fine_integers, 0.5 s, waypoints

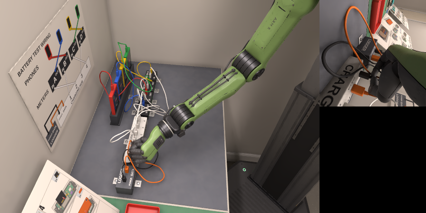R 592 -308 65, 64 -64 -42, 71 71 -1, 0, tips 15 38 106, 19 52 109, 7 45 63, -10 43 56. Base. Camera 807 157 824, -41 -55 -73, -80 60 0
59202,-30837,6492,7758,18882,-5061,0,1496,3775,10624,1885,5214,10893,676,4472,6315,-988,4285,5552,0,0,0

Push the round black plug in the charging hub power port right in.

58949,-30620,6583,7773,19014,-5146,164,1743,3429,10637,1790,6033,10767,678,4386,6960,-984,4100,6400,-1,-1,2
